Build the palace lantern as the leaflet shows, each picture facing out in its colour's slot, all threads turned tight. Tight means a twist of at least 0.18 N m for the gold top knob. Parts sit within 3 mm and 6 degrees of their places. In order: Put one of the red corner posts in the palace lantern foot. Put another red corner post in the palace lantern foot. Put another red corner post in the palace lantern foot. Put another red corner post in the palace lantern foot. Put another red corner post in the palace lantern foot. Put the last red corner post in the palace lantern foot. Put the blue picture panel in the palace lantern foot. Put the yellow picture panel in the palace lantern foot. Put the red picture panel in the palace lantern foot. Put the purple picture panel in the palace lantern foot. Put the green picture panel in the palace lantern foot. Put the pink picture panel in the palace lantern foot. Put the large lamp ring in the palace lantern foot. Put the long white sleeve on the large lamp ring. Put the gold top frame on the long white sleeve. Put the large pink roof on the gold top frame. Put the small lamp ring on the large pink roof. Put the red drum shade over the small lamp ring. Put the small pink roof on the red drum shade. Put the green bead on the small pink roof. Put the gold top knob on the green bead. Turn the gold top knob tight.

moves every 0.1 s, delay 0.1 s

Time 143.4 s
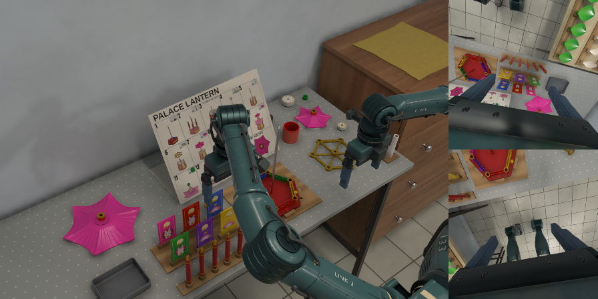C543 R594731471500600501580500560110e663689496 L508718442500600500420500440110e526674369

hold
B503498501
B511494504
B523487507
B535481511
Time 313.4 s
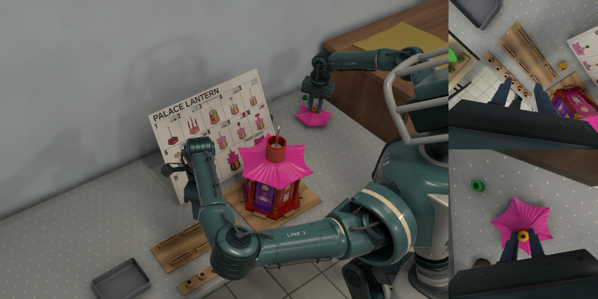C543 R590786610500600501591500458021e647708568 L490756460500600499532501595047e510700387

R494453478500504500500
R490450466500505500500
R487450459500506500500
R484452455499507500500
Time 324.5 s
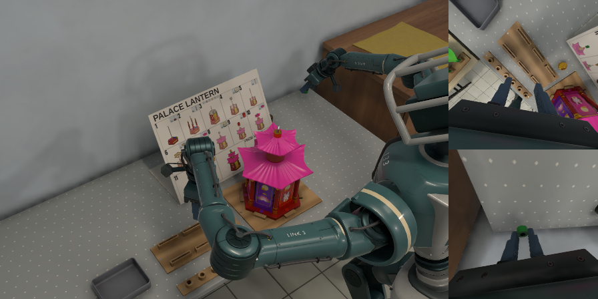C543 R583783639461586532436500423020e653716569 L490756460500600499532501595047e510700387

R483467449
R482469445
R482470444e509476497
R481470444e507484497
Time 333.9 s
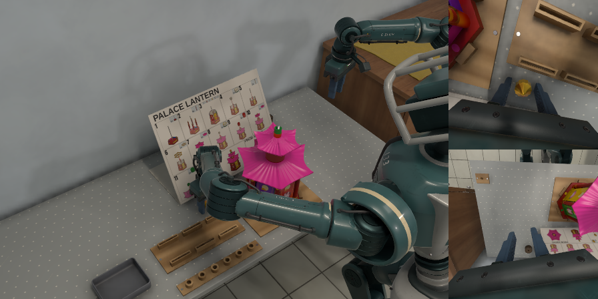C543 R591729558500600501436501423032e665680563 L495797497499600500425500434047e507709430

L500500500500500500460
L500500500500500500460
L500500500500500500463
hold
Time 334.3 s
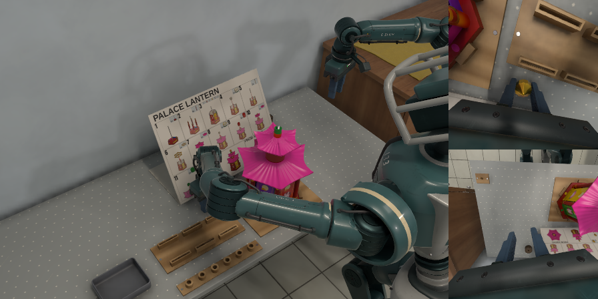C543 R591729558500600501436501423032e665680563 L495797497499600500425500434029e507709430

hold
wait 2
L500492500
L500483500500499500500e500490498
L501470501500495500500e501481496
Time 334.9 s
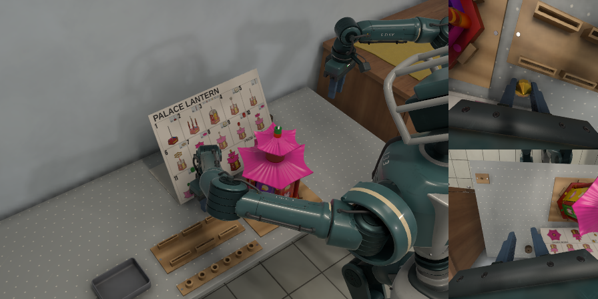C543 R591729558500600501436501423032e665680563 L495795497499600501425500434028e507709429

L504460501500490499500
L510448503500482499500
L517441504500474500500
L525439506499467500500e507467498
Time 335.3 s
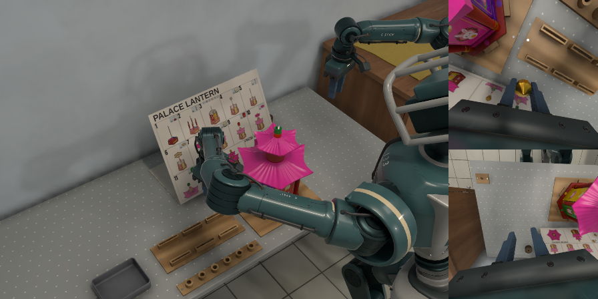C543 R591729558500600501436501423032e665680563 L497777498500600501440500420028e507700427

L530441508500463499500e510464501
L533444509500461499500
L534446508500460500500
L536447509500459500500
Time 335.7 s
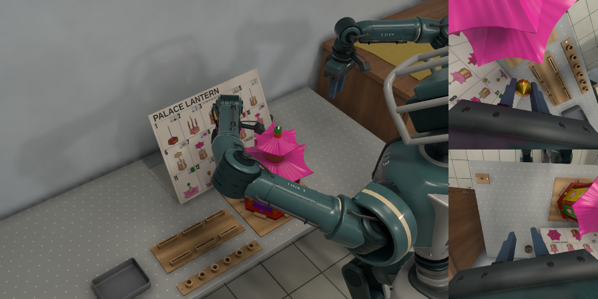C543 R591729558500600501436501423032e665680563 L510752501499600501489501401028e511686426

L538447510500459499500e519466509
L540447511500461499500e523465511
L540448511500463500500e525466511
L540453511500468500500e525471512
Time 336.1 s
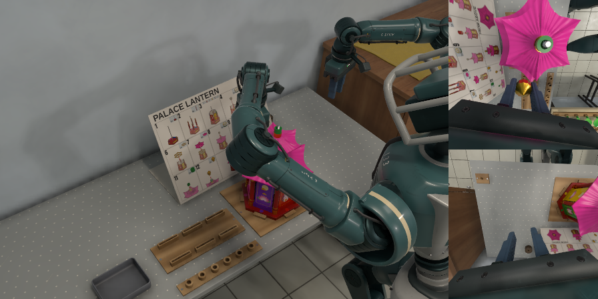C543 R591729558500600501436501423032e665680563 L526730505499600500545501410028e519672429

L538461511500474499500e524475512
L533477510500482499500
L526493507500489500500
R500500500 L515505504500494500500
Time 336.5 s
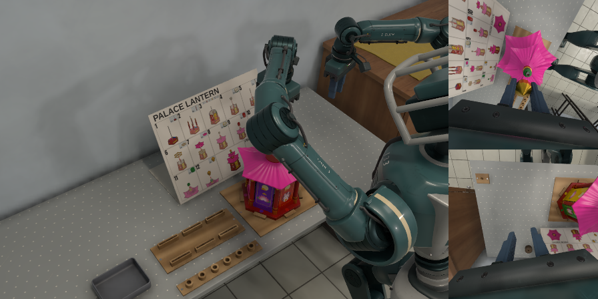C543 R591729558500600501436501423032e665680563 L541716509500600500572500430028e528661434

L505509502
L500509500
L499507500
hold
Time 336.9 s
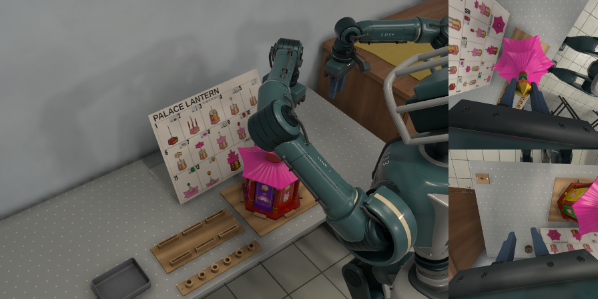C543 R591729558500600501436501423032e666680563 L543719510500600500574500433028e529661436

L500501500
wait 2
L499502499
L498504499
L499505499
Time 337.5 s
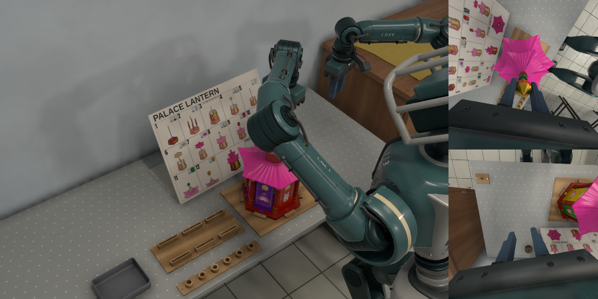C543 R591729558500600501436501423032e666680563 L543720510500600500574500433028e529661436

L500505500
L500505500
L500505500
L500504500
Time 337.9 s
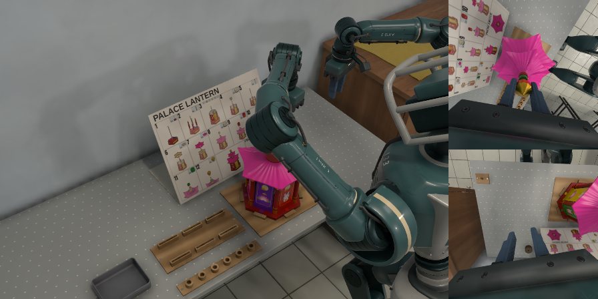C543 R591729558500600501436501423032e666680563 L543722510500600500574500433028e528662436

hold
L499500500
hold
L499500500500504500500
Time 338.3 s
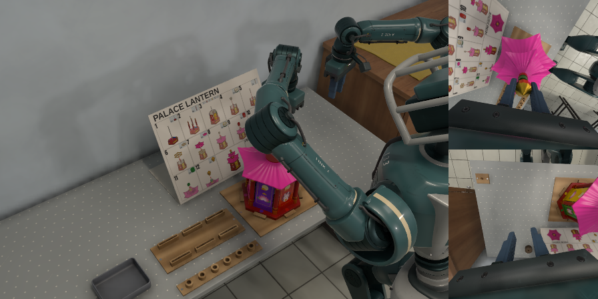C543 R591729558500600501436501423032e666680563 L543723510500600500574500433028e528663436

L500500500501524500500
L500501500501546500500e492510500
L500501500500557500500
L500501500500560500500
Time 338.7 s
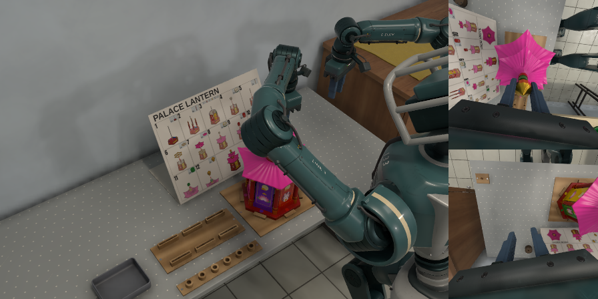C543 R591729558500600501436501423032e666680563 L543723510500600500538500408028e526665436

L500501500501560500500e490514502
L500501500501559500500
L500501500501560500500
L500501501501561500500e492513503
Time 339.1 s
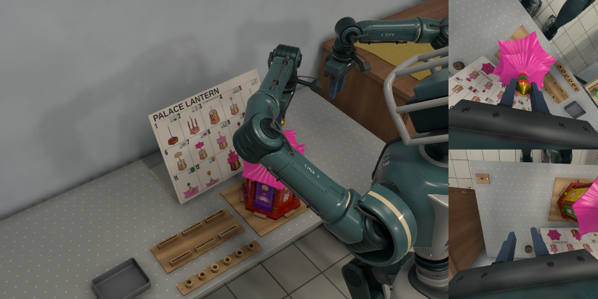C543 R591729558500600501436501423032e666680563 L543723510500600500455500411028e522671437

L500501501501560500500
L500501500501560500500
L500501500501560500500e494512502
L501501500501560500500
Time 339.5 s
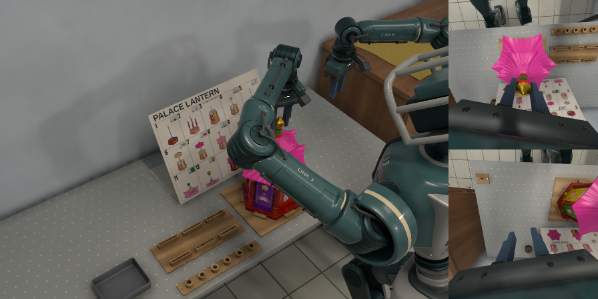C543 R591729558500600501436501423032e666680563 L543723510500600501403500477028e519677439

L501501500501560500500
L501501500500559500500e496511503
L501501500500560500500
L501501500500560500500e497510503
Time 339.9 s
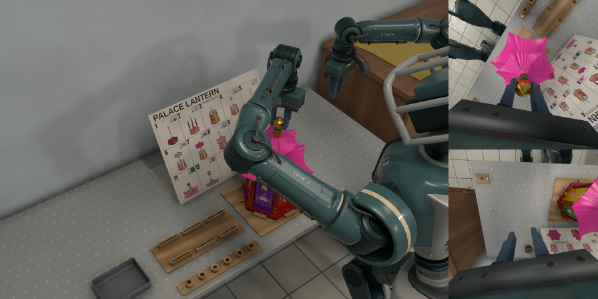C543 R591729558500600501436501423032e666680563 L543723510500600501419500559028e517681440

L500501500500560500500
L501501500500560500500e497509503
L500501500500560500500
L500501500500560500500e498507502
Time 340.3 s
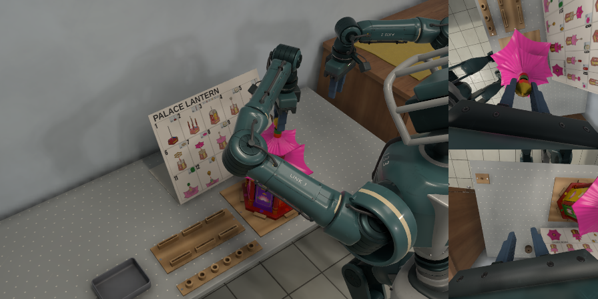C543 R591729558500600501436501423032e666680563 L543723510501600500493500600028e516685441

L500501500500560500500e500499499
L500501500500560500500
L500501499500560500500e500500499
L500501500500560500500e501497498
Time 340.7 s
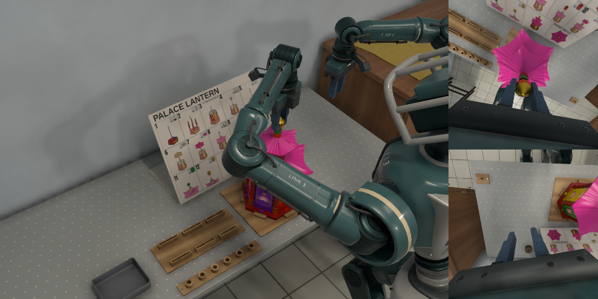C543 R591729558500600501436501423032e666680563 L543723510501600500571500570028e515687442

L500501500500560500500
L500501500500556500500e498505501
L500501500500536500500
L500501500500514500500
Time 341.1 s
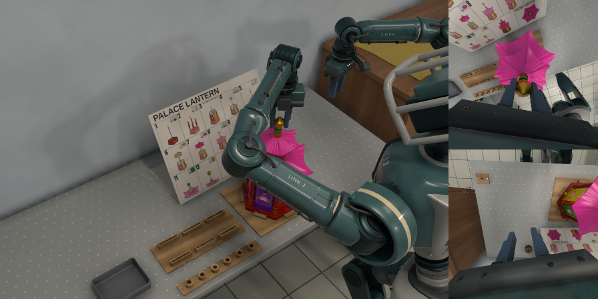C543 R591729558500600501436501423032e666680563 L543723510500600500600500496028e515687442

hold
hold
L500501500500499500512
hold
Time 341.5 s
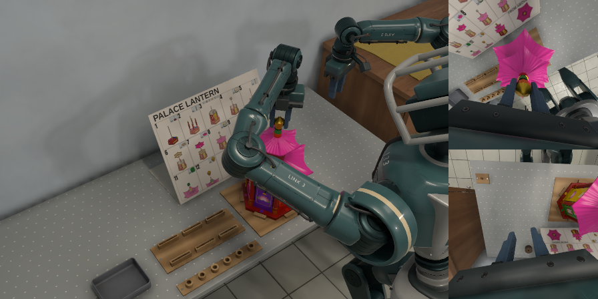C543 R591729558500600501436501423032e666680563 L543723510500600500600500491028e515688442

hold
hold
L500500500500496500500
L500499500500475500500
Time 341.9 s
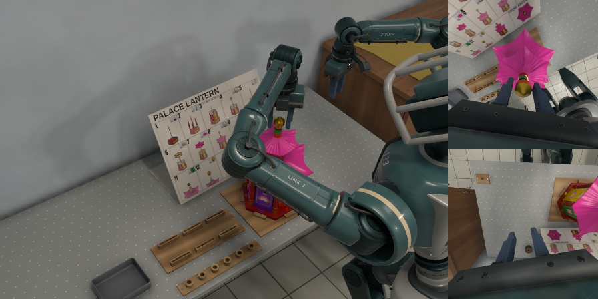C543 R591729558500600501436501423032e666680563 L543724510500600500600500492040e515688442

L500498500500453500500e502492497
L500498500500440500500
L500500500500438500500e503489495
L500500501500438500500
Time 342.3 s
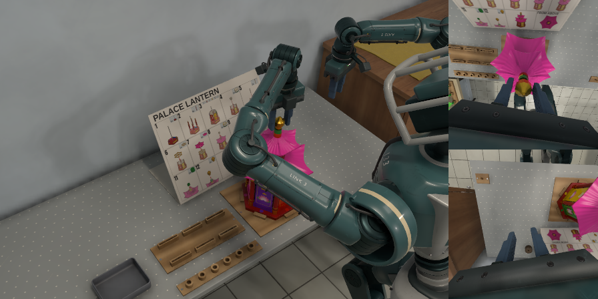C543 R591729558500600501436501423032e666680563 L543723510501600500583500555040e516685442

L500500500500438500500e503489495
L500500500500438500500
L500500500500439500500e504488495
L500500500500438500500
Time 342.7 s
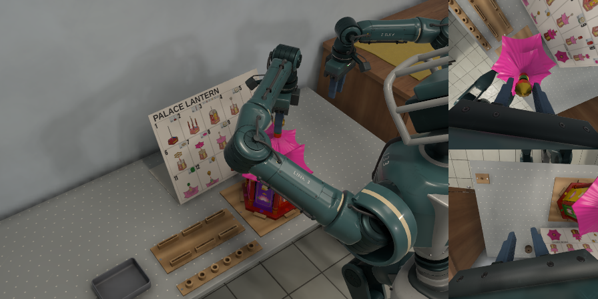C543 R591729558500600501436501423032e666680563 L543723510501600500509500600040e517681440

L500499500500438500500e505487495
L500500500500438499500
L500500500500438499500e506487496
L500500500500438500500
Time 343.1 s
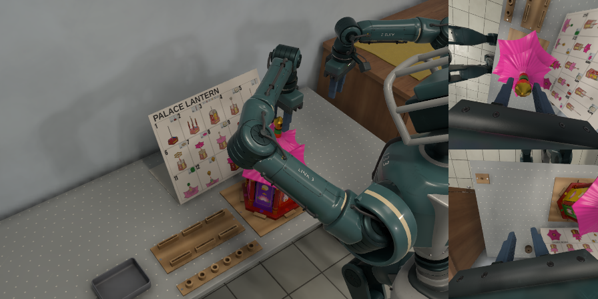C543 R591729558500600501436501423032e665680563 L543724510501600501428500570040e519676438

L500499500500438500500e508485496
L500500500500439500500
L500500500500438500500e509485497
L500500500500438499500
